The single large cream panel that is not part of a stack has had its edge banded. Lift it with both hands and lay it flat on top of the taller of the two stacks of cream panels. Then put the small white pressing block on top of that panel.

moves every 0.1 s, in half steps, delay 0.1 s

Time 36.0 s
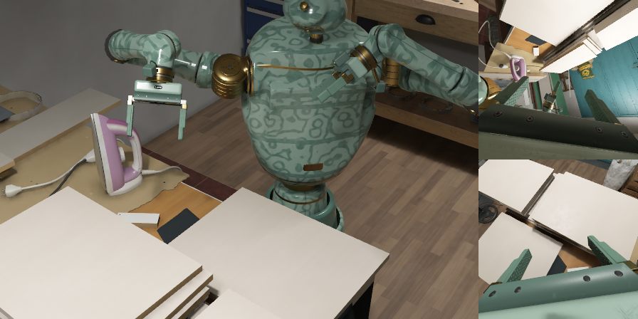C533 R448700580493578437401489498110e415681673 L544684602422555471504458409110e649690611

hold
R500496503 L500496503
R500486503e503476508 L500486503e502484507
R500472503e504456514 L500472503e502468513
R499458504e502446513 L500460506e504458517
R502450504e502446507 L500452506e501454517
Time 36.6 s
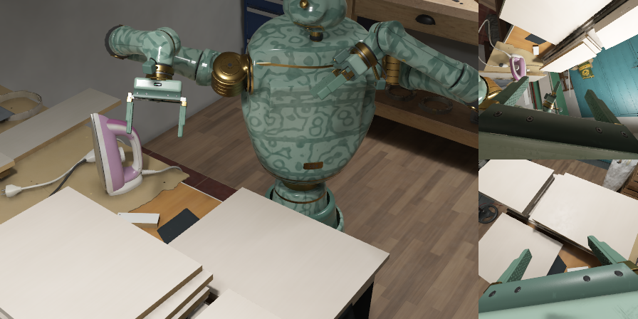C533 R448697580493578438401489498110e415676674 L544681602422555471504458409110e650687612

R502448501497500500500e500446506 L500448500e501452517
R500452500e499448504 L500452500498500499500e501452517
R500452500e499448502 L502452501e501452517
R500452500e499448502 L502454501e501454517
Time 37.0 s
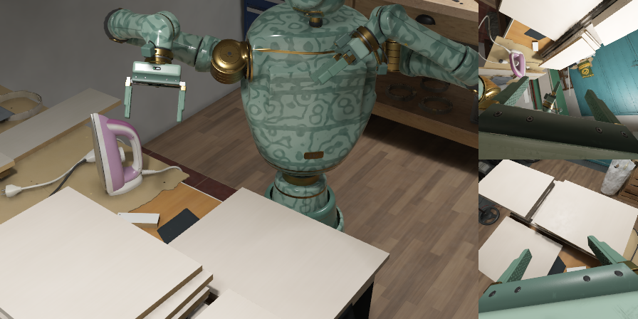C533 R447686581493577437401489498110e416662675 L544670603422555471504458409110e650674616

R502456501e499450502 L500456500e503456515
R500454500e499450502 L500456500e503456515
R500456500e498452499 L500456500e503456515
R500454500e500450500 L500456500e501456514
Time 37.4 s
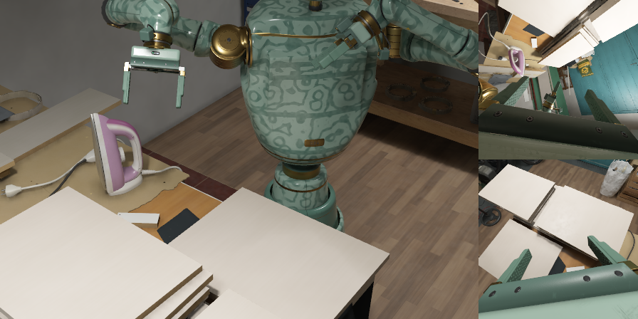C533 R447676581493577437401489498110e415652676 L544660603422555471504458410110e650665619

R500456500e500452500 L500456500e501456514
R500456500500500500500e500452500 L500456500e502458513
R502456501e500452500 L500456500e501456511
R502458501e500452500 L500460500e501458511
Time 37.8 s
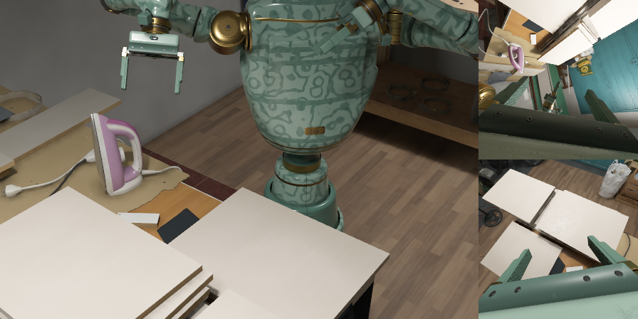C533 R447667581493577437401489498110e415642676 L544651603422555471504458409110e650655622

R500456500e502448501 L501456498e502456513
R500456500e502448501 L501454498e501456511
R500458500e502448501 L501458498e502458510
R501466498e500452500 L500468500502500501500e504462511
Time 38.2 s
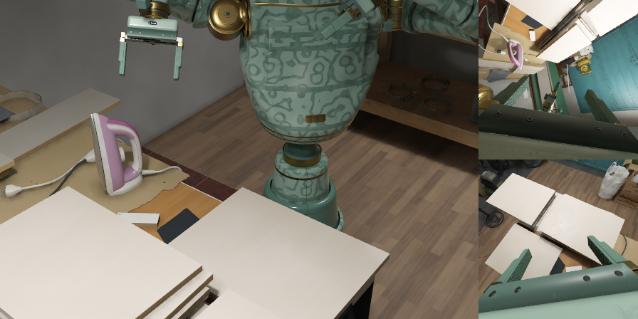C533 R447660581493577437401489498110e415634676 L544643603422555471504458410110e650649624

R501478498e500466500 L500480500e503474508
R501492498503500500500e500482500
Re503492500 L501498498
R500498500500500500500
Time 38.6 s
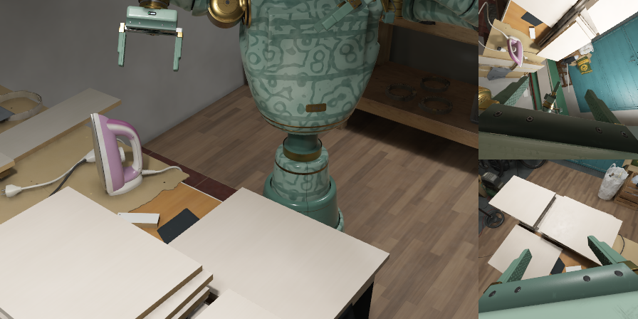C533 R448655580493578438401489498110e416626676 L544639602421555471504458409110e650643625

hold
hold
R499498502503498505470 L503508500497498500470
R497502500508494512500 L505520497493498499500
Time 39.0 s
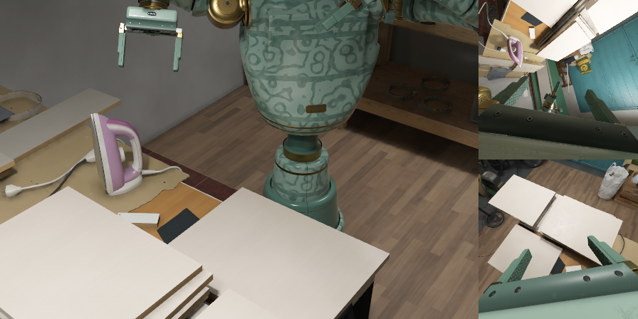C533 R448655580493578438401490498110e416626676 L544639602421555471504458409110e650643625

R494510498511492518500 L508532494493498499500
R491516495511492520500 L511538494493498499500
R487524491513490525500 L512546492491498498500
R482534487516486527500 L515552492490500497500
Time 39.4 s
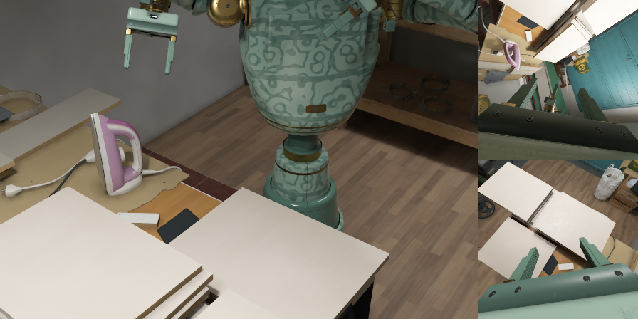C533 R446658579486581443403477491080e418622672 L546646601422554467506453412080e654648627

R479546485519484527500 L516558490489502498500
R477554483519482527500 L519562487490502497500
R479564485519480527500 L520566489487502494500
R478574486519480527500 L520570489485504493500
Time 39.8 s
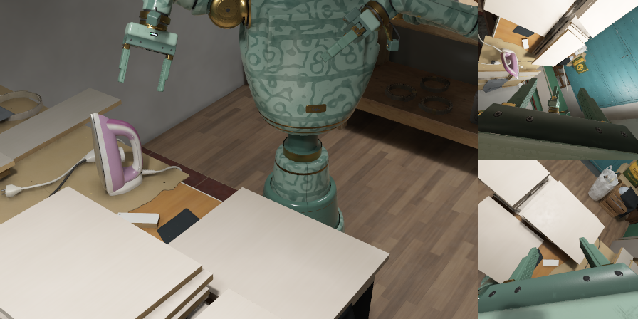C533 R442666577477584451410463478080e419621666 L549657598423552464504447415080e657654629

R478584486519478524500 L520572489484506494500
R482592487519476521500 L523572488484506494500
R485602493516474519500 L525570487485506493500
R490608497513474516500 L525570487484506491500
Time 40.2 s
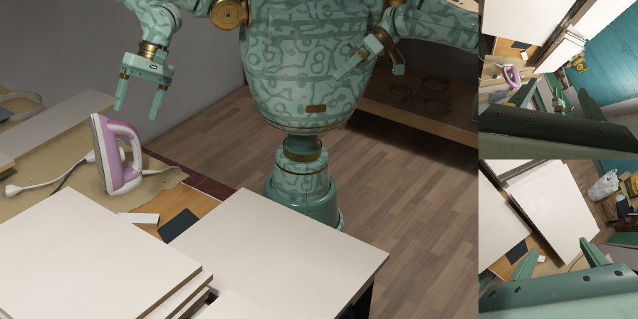C533 R437686573469586459425452456080e418627657 L554673595424551460498437423080e663665635

R496610505511474512500e486560480 L525570487482508493500
R502610510508474509500 L526570488481508492500
R510606516503476505500 L527570487481508492500
R516606524500476503500 L529570488481510492500
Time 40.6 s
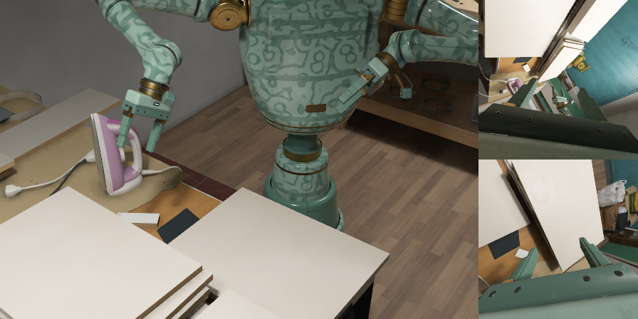C533 R437706574469586460437450441080e416636654 L558686592425551458491429430080e667670640

R522602532494476500500 L529568488480510493500
R528598538490478499500e488556516 L529566488480510493500
R534592543489478498500e493548518 L529566488481510494500
R539588550486478498500e492554525 L531568485480510496500
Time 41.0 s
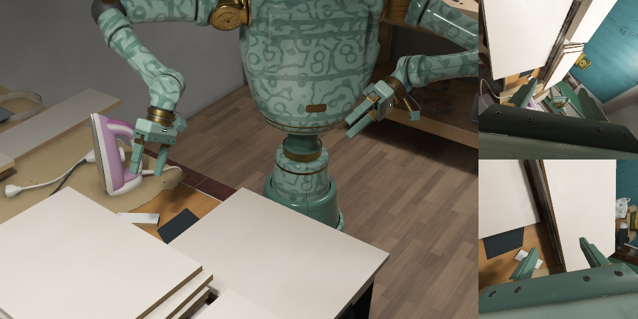C533 R441728580475585453448447433080e413649656 L564701589424548456482420442080e670675646

R548580555481480497500e493564533 L530568486480508496500
R551574560477480499500 L532566488479508497500
R555564565474480499500 L532564488479508497500
R556556569472480499500 L533566486480508499500
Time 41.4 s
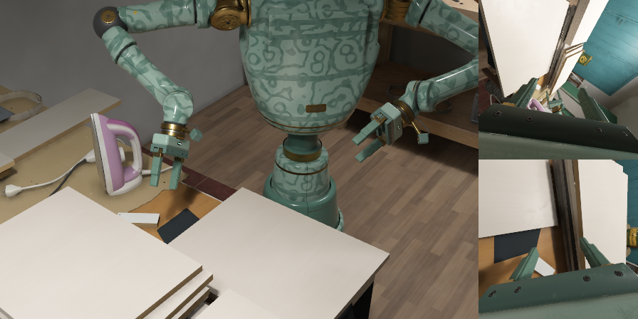C533 R450745592484578440457440433080e412662663 L570715586423544454477413456080e672679651

R559548572470480501500 L533564486480506501500
R562542575469480502500 L536562483479504503500
R564534576466480505500 L537562482479504503500
R565528577466480505500 L536562486480504504500
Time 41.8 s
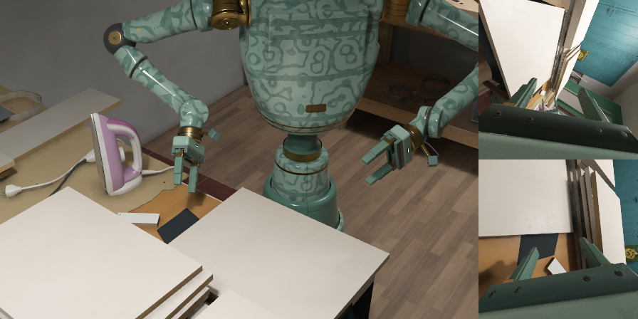C533 R462755606493564424466426441080e415680679 L576728583420536452476408471080e671674647

R565522577465480507500 L535562487484502507500
R564514576467480508500 L535562487484500510500
R562508572465480510500 L533560486482498511500
R559504569465482510500 L530558486482496511500
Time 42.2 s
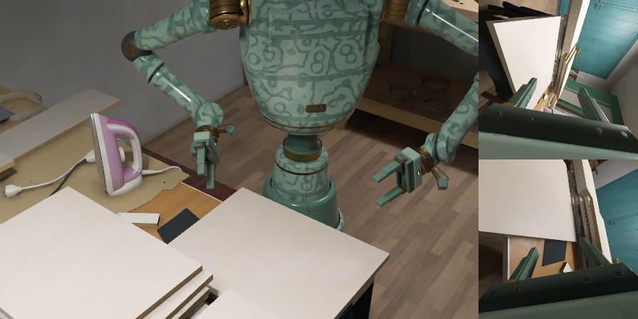C533 R476760622501544410477413457080e423692696 L584741579418526449480403483080e667678644

R556502567467482511500 L529554488485492511500
R553498561468482512500 L528550489487490512500
R547496553468482512500 L522542490488490514500
R537496543471484512500 L518534489490490512500
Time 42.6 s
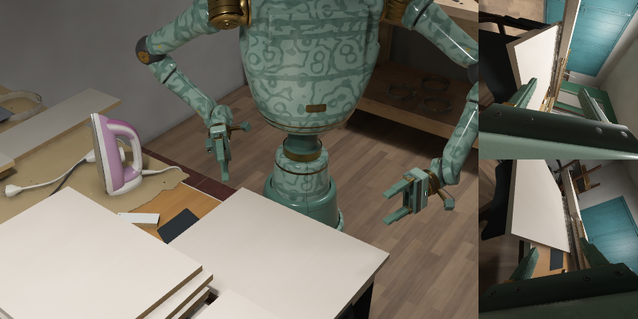C533 R487761636510522403488403477080e431699705 L590753576419512443489401494080e661691645

R528498532475486510500 L512526492492490509500
R520498523479488509500 L510518495495490509500
R512500513484492507500 L505512497496492507500
R508500507489494506500 L504508498498494506500
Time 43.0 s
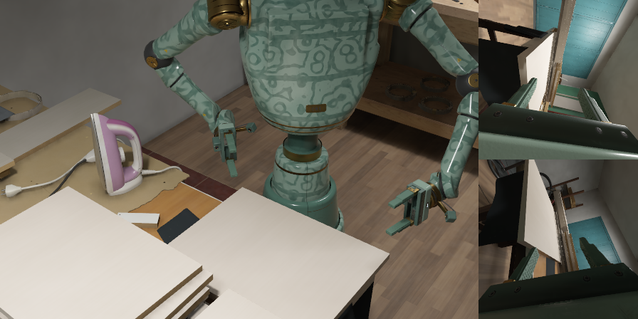C533 R494760644520504402498400496080e437704708 L593759574423502437498400499080e655701648

R502500501495496503500 L501504498497496503500
R500500500
hold
hold
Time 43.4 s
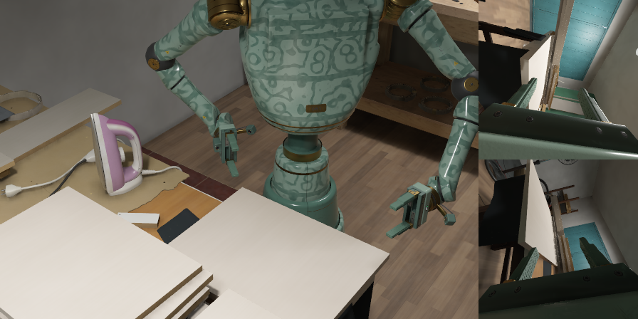C533 R495760644522500402500400499080e437704707 L594760574424499435500400501080e654702648

hold
L500500500
R500510500e503510500 L500510500e502510501
R499526502e505524504 L499526502e503530505
R500540500e508536507 L499542502e505550510
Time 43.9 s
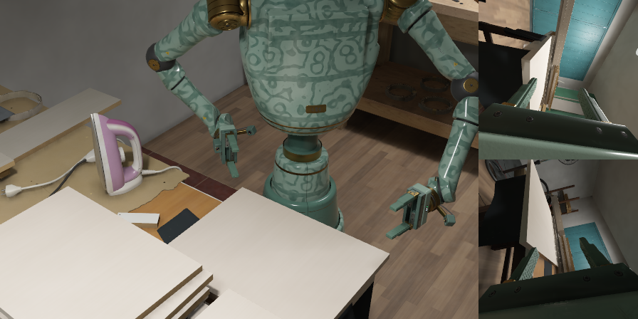C533 R495763644522500402500400499080e438707707 L593763574424500435500400501080e654705648

R500552500e510544506 L499554502e501558508
R500554500e512546505 L500554500502500501500e500558506
R500550500e510544503 L500550500e503554505
R499544502e506540502 L500544500e508550507
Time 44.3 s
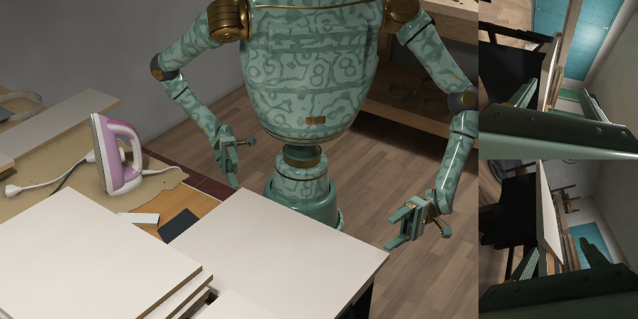C533 R495774644522500402500400499080e440716708 L594774574424500435501400500080e654717650

R499542502e506538502 L499540502e509548505
R500532500e502532504 L500530500e516542506
R500518500e499522504 L502516501e519528508
R500504500 Le512512505
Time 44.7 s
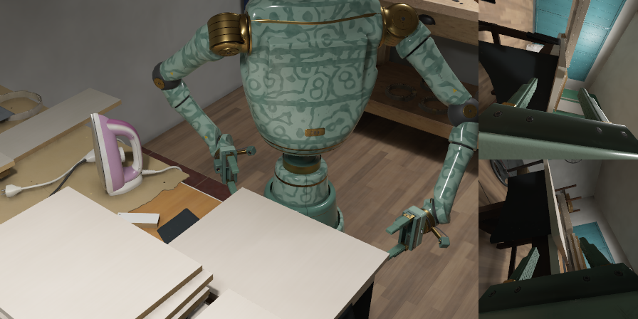C533 R495780644522501402500400499080e441722709 L594780574424500435501400500080e656724651

L500498500498500499500
hold
hold
hold
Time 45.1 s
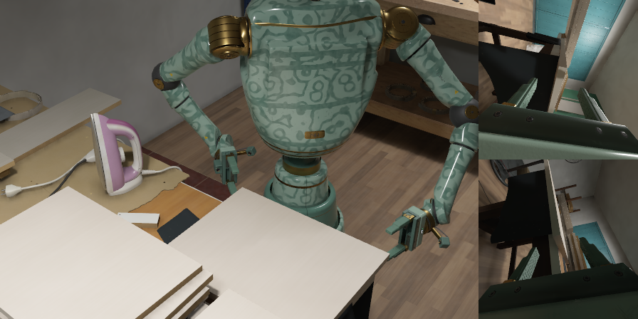C533 R495780644522501402500400499080e440722709 L593780574424500435500400501080e658725651

R503500500
R507496498497500497500e517500520
R511490496495500493500e534498543
R507490498e547490562
R499496502500500500500e553486564
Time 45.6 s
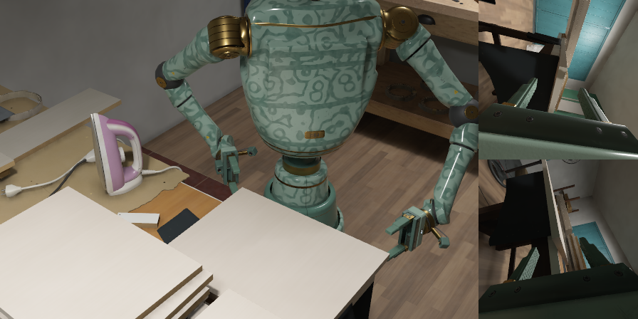C533 R496779644522498402498400501080e444722713 L593780574424500435500400501080e657725651

R489504506503500505500e550484556
R488506508503500505500e536486538
R492504503e517494517
hold
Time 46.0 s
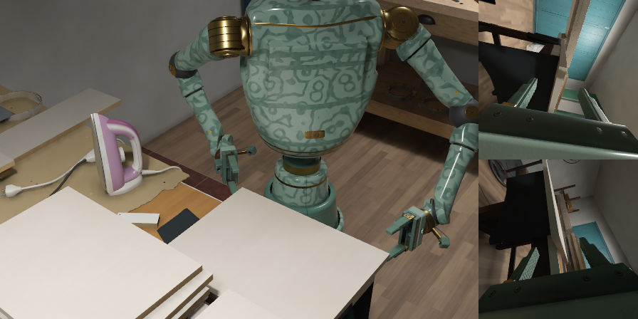C533 R495779644522500402500400500080e454719725 L593780574424500435500400501080e657725651

hold
hold
R505498485502500501480 L488494492500500500480
R509498468 L475492483
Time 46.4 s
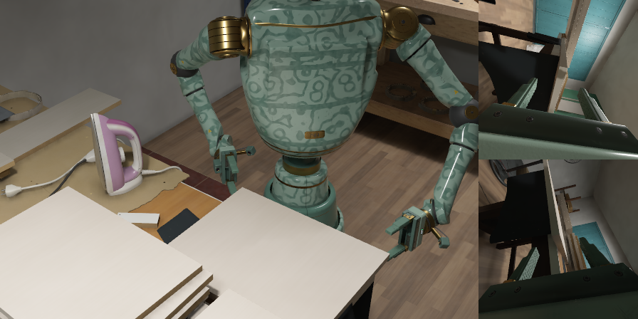C533 R494780644522500402500400500080e454719725 L593780574424500435500400500080e657725651

R510498451 L461492472
R513498442 L456496465
R514498438 L453498460
R515500436 L453500460
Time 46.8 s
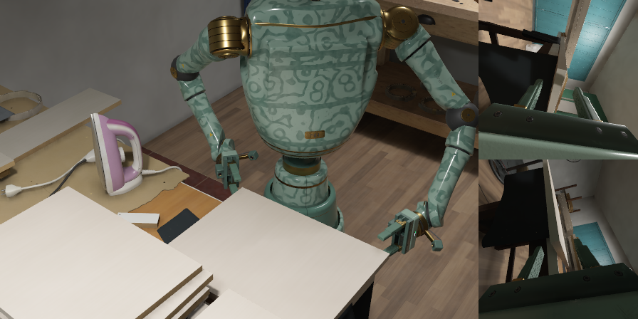C533 R497779635522500402500400500060e454723722 L586779569424500435500400500060e653726647

R513500442 L456500462
R510500451 L464498469
R509498462 L471498475
R508498470 L479500482
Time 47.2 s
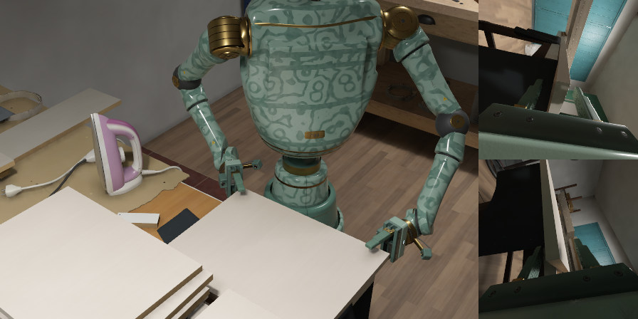C533 R499780623522500402500400500060e456728717 L577779561424500435500400500060e645728642

L488500490
R501500496
R500500500
hold
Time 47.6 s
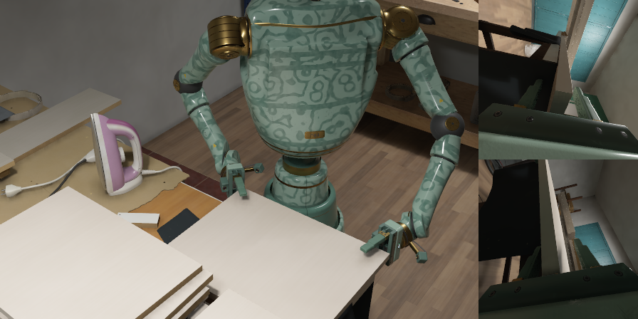C533 R500779619522500402500400500060e456730716 L575779559424500435500400500060e642729640

R500498500500500500460 L500500500500500500460
R499498502500500500460 L500500500500500500460
R499500502500500500460 L499500502500500500460
R500498500500500500479 L499498502500500500479
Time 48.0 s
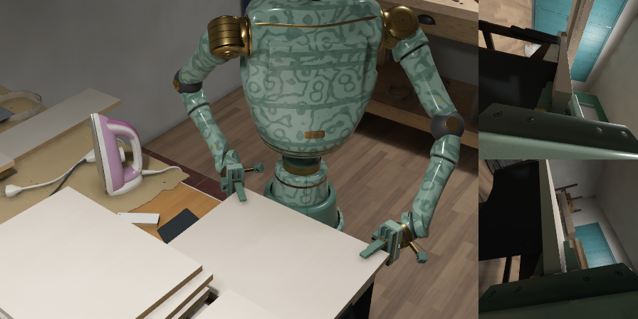C533 R500780619522500402499400499018e456730715 L575779559424500435500400500018e642729640

hold
hold
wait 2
R502496501499500504500 L500498503
R505496504 L503498505
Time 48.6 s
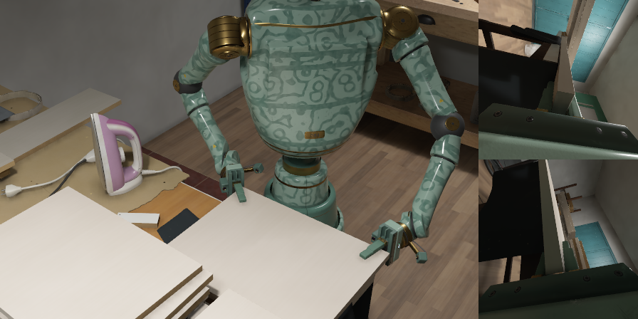C533 R500780619522500402499400499018e456730715 L575779559424500435501400499018e642729640

R508494507 L506498508
hold
hold
hold
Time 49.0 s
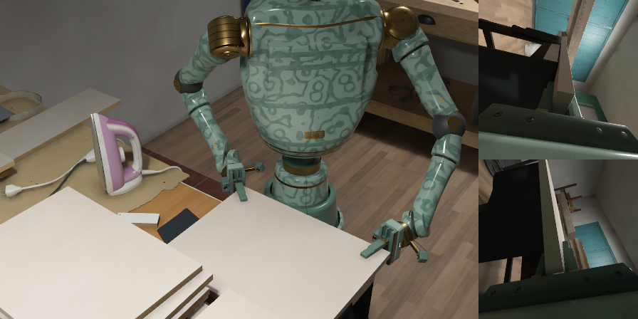C533 R501780620522500402499400499018e457730716 L575779559424500435501400499018e643728640

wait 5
R502494501 L502496504
R504490501498500506500 L502490504496500499500
R504484501496500507500 L505484504493500502500
R506476502493500508500 L505476504492500503500
R507472501489500509500 L506468502488500505500
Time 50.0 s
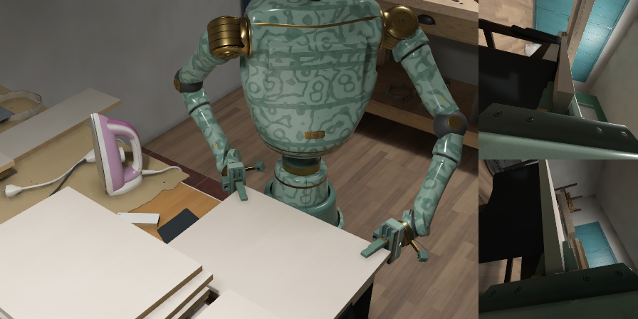C533 R501778620522501402499400499018e457729717 L576778560424501435501400498018e645727641

R507466501487500510500 L506458502484500507500
R508462499484500510500 L507452501480500511500
R510458501482502508500 L507450501
R510456501 L507450501
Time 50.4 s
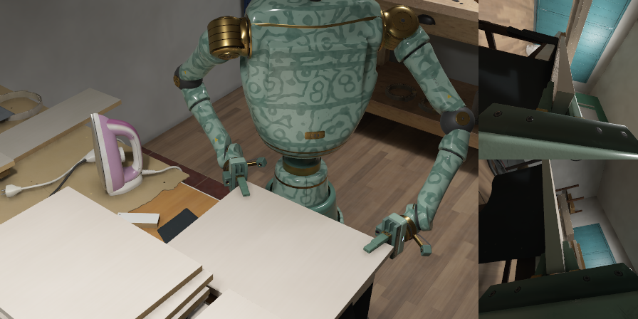C533 R503775620522502403502400499019e457728719 L577774560424501435499400499019e649725641

R510460501 L507458501
R511466499 L508462499
hold
hold
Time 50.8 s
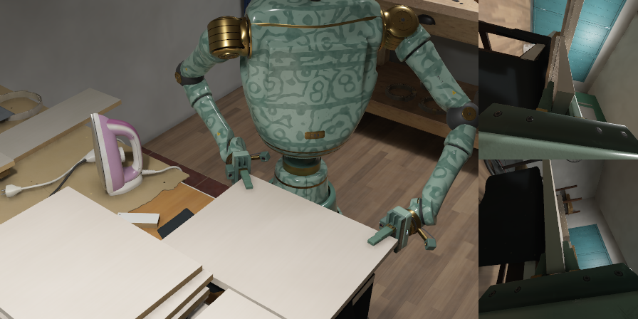C533 R505768620521501402504400500019e458726721 L579767559424499435500400500018e653722642

R499490502
hold
R502488501 L500484503
R507480501 L504476501
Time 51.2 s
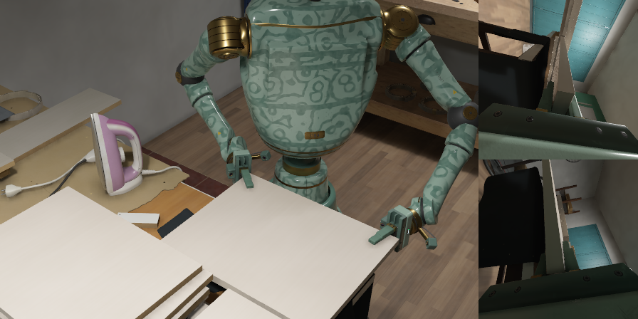C533 R505768620521501402503400500019e458726722 L579767559424499435501400500019e653722642

R511472499 L508468499
R517462499 L513458498
R520458499 L517454496
R524452497 L521448494
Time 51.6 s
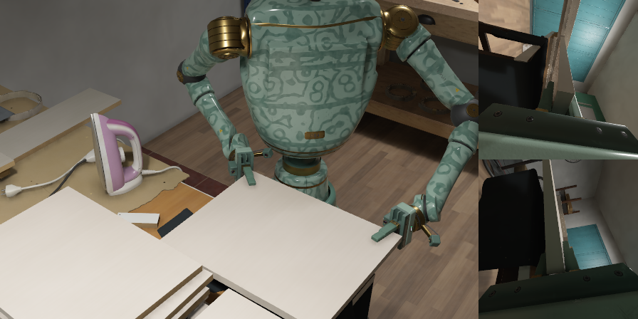C533 R507765619521501402504400500019e459725723 L581764559424500435500400500019e656720642

R528448495487502502500 L523446491485500511500
R532440490 L527438487
R531436485 L527432484485500511500
R527430478 L522426474
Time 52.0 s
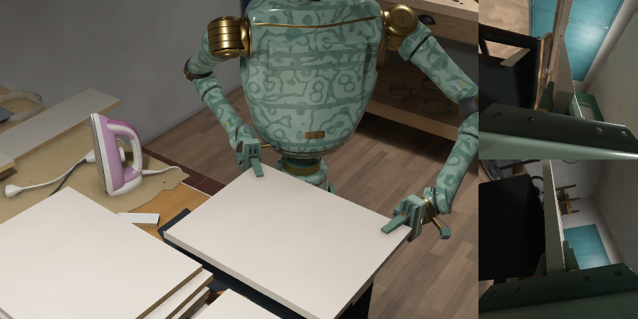C533 R513754617520501402504400500019e468725728 L587754556423500436500400500019e662712642

R516426469 L512422465
R492428457 L491426455
R468434449 L469432450
R445448447 L447446452485498511500
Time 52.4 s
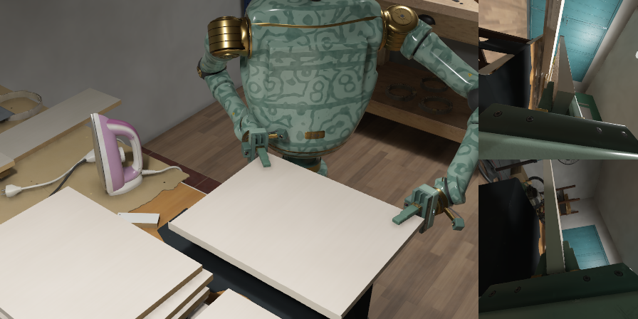C533 R514742609521501402504400500019e477726729 L588741548423500436500400500019e662705637

R430460450486500501500 L436456455484496510500
R421468453486500504500 L429468460
R417472455486500504500 L425474462487496510500
R417478458 L424480466
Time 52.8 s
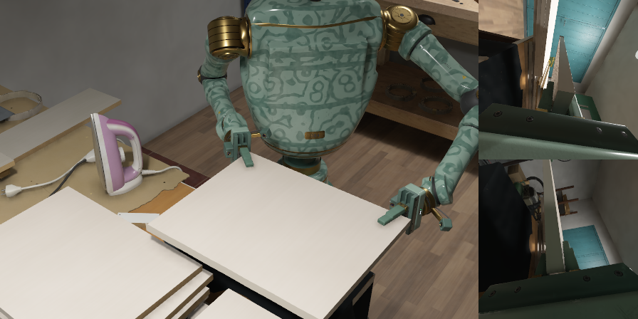C533 R500737599523500403503400500019e471731723 L574735539424499435501400501019e652707629

R418482464 L425484470
R426486473489506504500 L429490476487502510500
R435492484489508504500 L433498480
R453508491488510505500 L446510483488506508500
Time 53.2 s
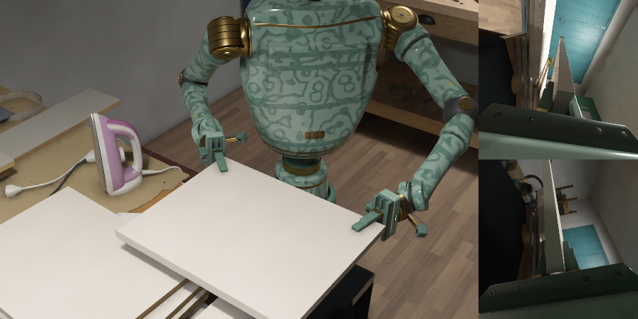C533 R486736593523500403503400501019e459730718 L560734532424499435501400501019e642709623

R467520495489510506500 L462522486488506508500
R480528496492508503500 L477532490489504506500
R485530495495504503500 L488534495492502503500
R493526496496504502500 L496532499493500502500
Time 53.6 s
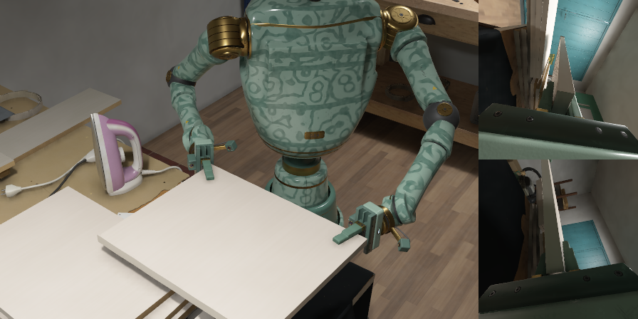C533 R479742591519499402502400501019e451727714 L550740528422498438502400501018e628710619

R496520499497504500500 L500526503493500502500
R497512500494504500500 L502518504492500503500
R499512502497502500500 L502516504494498500500
R499506502 L502510504
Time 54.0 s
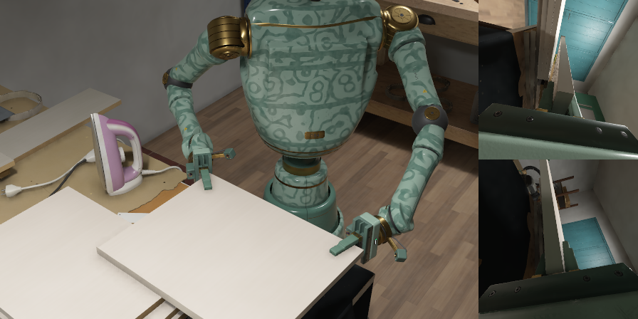C533 R478748591518501402499400499018e448728712 L549747527421500438501400499018e621712618

hold
L502500501498500496500
hold
hold
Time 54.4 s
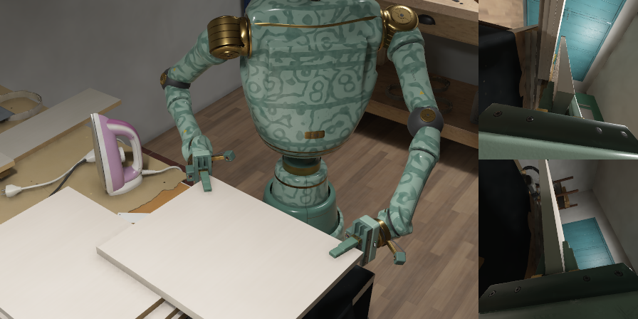C533 R477749591518500402500400500018e447727711 L549749528422499438502400499018e619713619

R500494503500500500500
hold
R502494501
hold
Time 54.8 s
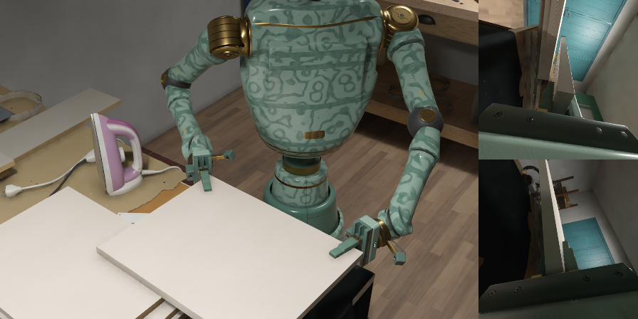C533 R477749591518500402500400499018e448728711 L549749528422499438503400499018e619713619

R502500501498500499540
R502500501498500499540
R500502503500500500534
hold
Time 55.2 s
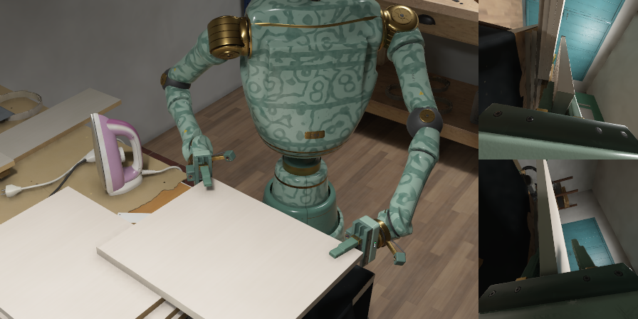C533 R478749590518500402499400500058e447728711 L549749528422498438502400500018e619714619

hold
hold
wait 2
R502500504
R510500513
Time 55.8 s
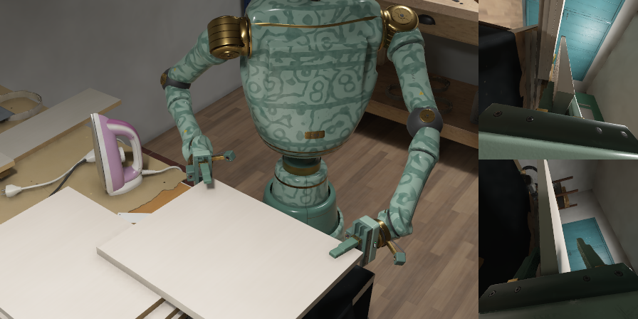C533 R477749591518500402500400500070e447728711 L549749528422498438502400500018e619714619

R521502528502502501500
R533502544
R541500556500500500500
R541496559497498495500
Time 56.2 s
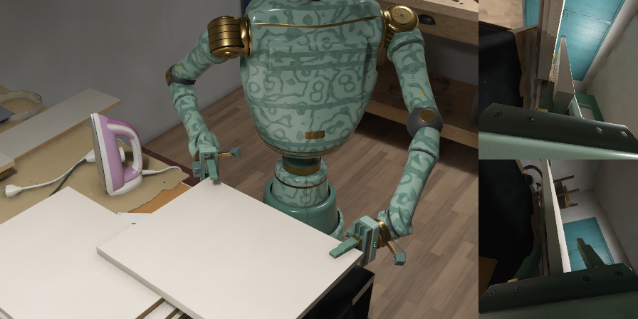C533 R483750599517501402500400499070e451725717 L549749528422498438502400500018e619714619

R536492557495498490500
R523494538494498492500
Le502486491
Le500478487
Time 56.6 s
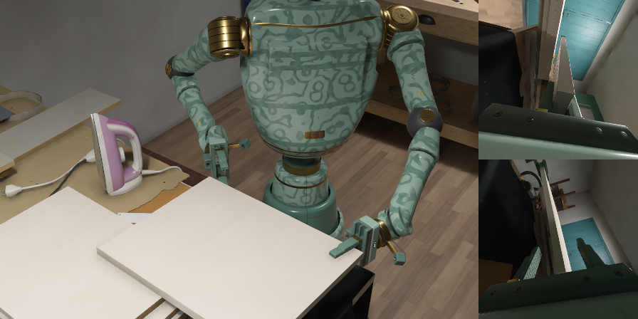C533 R488749606518497402495400502070e450722721 L549749528422498438502400500018e619714619

R499498502500500500500 Le500476487
R499494504495500490500 L492496503
R496490507490500475500 L477496509
R491490508486500467500 L456496518
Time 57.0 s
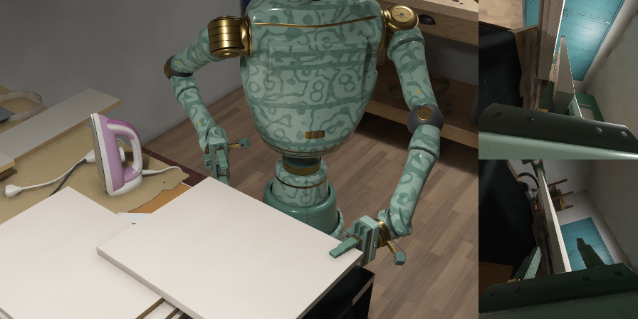C533 R488748607518494402491401504070e449721720 L549749528422498438502400500018e618711618

R485490505486500464500 L439496524498500496500
R483490504487502465500 L431496531
R482492503489504464500 L426496534
R480494501489504464500 L419496539498504496500
